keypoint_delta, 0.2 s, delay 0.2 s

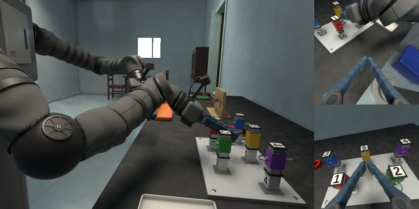R 223 194 541, 86 50 -9, -11 0 -99, 4. L -16 179 680, 34 71 -62, -88 0 -48, 0. Camera 1103, 0 20 98, 100 -2 0

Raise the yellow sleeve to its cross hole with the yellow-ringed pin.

R500494500499498496500498504 L500500500496500498504500502
